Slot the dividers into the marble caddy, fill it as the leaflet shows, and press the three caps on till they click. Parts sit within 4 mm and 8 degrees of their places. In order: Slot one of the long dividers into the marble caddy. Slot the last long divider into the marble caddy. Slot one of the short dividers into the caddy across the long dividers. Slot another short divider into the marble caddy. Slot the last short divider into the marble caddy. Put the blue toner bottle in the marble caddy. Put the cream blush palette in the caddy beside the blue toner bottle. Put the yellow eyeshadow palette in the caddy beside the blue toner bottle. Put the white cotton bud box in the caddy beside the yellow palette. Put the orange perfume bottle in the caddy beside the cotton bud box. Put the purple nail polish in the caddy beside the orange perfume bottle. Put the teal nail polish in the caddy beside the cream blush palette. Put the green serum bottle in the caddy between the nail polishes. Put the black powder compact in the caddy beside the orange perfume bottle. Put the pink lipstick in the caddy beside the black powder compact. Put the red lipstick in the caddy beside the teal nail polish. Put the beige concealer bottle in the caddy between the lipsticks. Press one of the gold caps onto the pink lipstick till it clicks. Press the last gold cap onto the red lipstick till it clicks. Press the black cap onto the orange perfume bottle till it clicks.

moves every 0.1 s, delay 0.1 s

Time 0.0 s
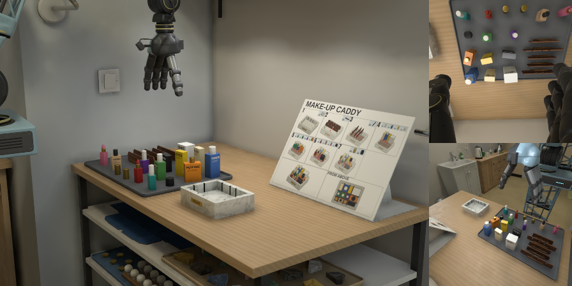C513 R461562719501600499451501587152t500408676i530590678m500590678r470590678e380434661

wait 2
R500501500e503496501
Re505491503
R500500500e506489503
Re505491502
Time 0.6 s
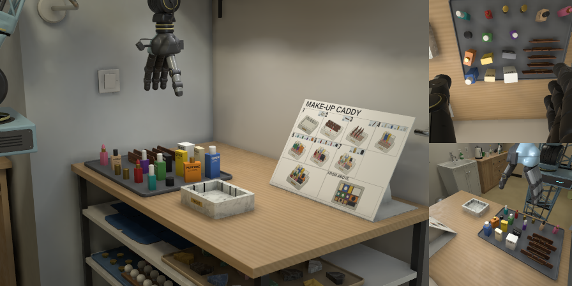C513 R461562719501600499451501587152t500408676i530590678m500590678r470590678e381431662

hold
hold
hold
hold
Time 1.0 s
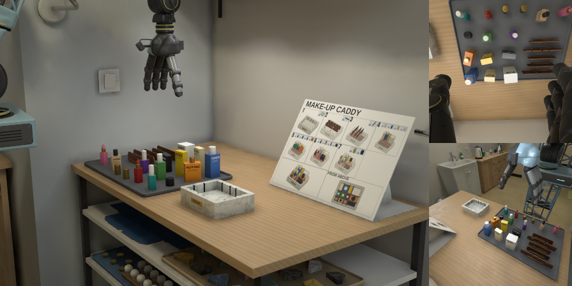C513 R461563719501600499451501587152t500408676i530590678m500590678r470590678e382430662

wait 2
Ri500503499r500503499
Ri500513494r500513494
Ri500520490r500520490
Ri500528482r500528482
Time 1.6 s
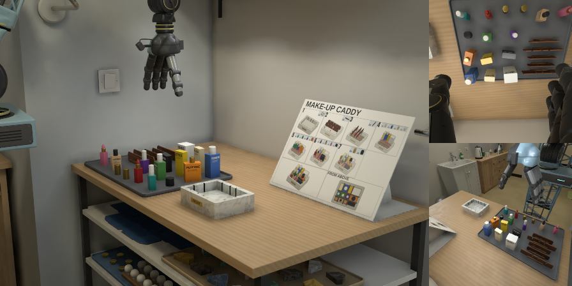C513 R461562719501600499451501587152t500408676i530601674m500590678r470601674e382430662

Ri500522485r500522485
Ri500515489r500515489
Ri500508494r500508494
hold
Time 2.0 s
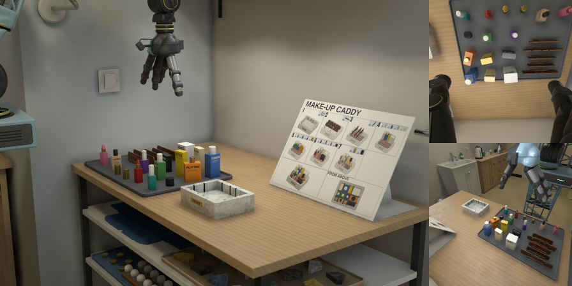C513 R461562719501600499451501587152t500407676i530624657m500590678r470624657e382430662

Rt500496498m500498500
Rt500493495m500500499
Rt500498498m500487504
Rt500519508m500487504
Rt500519508m500487504
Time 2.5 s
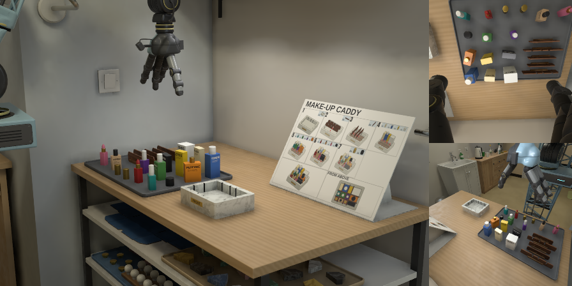C513 R461562719501600499451501587145t500410677i530623658m500579681r470623658e382430662

Rt500519507m500487503
Rt500520506m500487503
Rt500520505m500487502
Rt500520504m500487502
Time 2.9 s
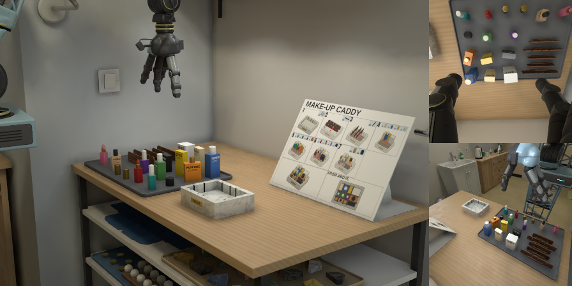C513 R461562719501600499451501587114t500429683i530623658m500566684r470623658e382430662

Rt500520503m500487501
Rt500517502m500487501
Rt500515501m500487501
Rm500487500
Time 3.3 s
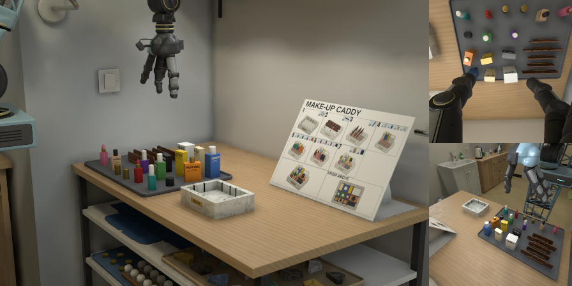C513 R461562719501600499451501587079t500449686i530623658m500551685r470623658e382430662

Rt500508499m500487499
Rt500507499m500487499
R500501500t500507499m500487499
R499502500499501500500t500508498m500487498
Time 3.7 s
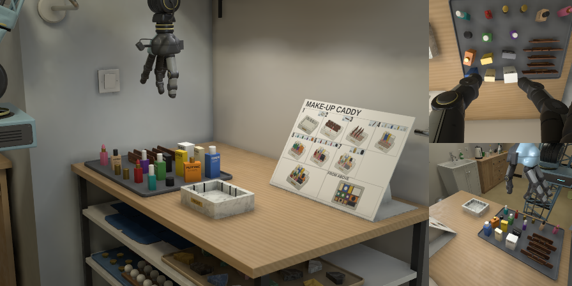C513 R461563719501600499451501587055t500458686i530623658m500536685r470623658e382430662

R499504501499502501500t500507498m500488498
R499506502498502501500t500507498m500491498
R499508502498503501500t500507498m500493498e509503502
R498510502498503501500t500507497m500495498e511504501
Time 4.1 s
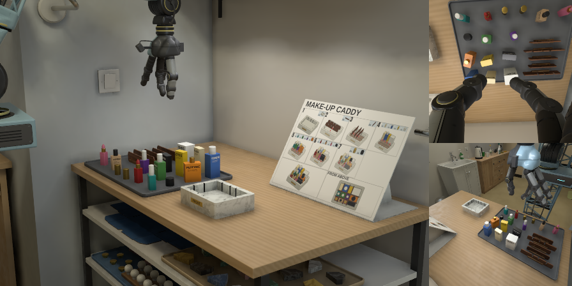C513 R461565720500600497454503589034t500466684i530623658m500524682r470623658e384431664

R497512502497504501500t500507497m500496498e512505502
R497513503496505501500t500507497m500496498e512506503
R497514504496505501500t500507497m500496498e514507504
R496516504497505501500t500507496m500497498e515508504
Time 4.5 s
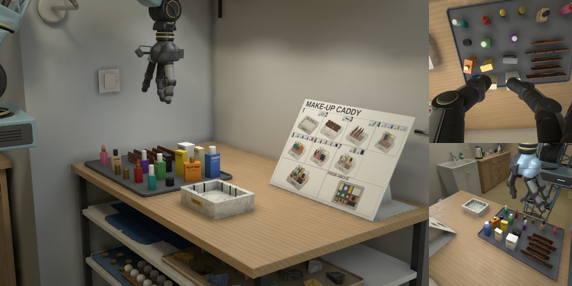C513 R459572721497600491461507592020t500475680i530623658m500518680r470623658e390433665

R496517505496506501500t500506496m500498498e516508504
R496517506496506500500t500505497e518510505
R496518506496507500500e518511504
R495519506496507500500e520512504
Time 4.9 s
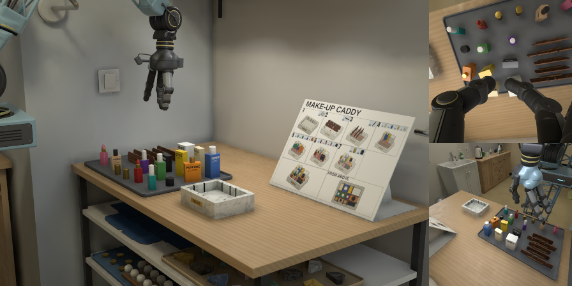C513 R458578723496599486469512594013t500481676i530623658m500517678r470623658e398438667

R495519507496507500500e521513503
R496519508496508499500e521514503
R496520508496509498500e522515503
R495519509497509498500e523516502
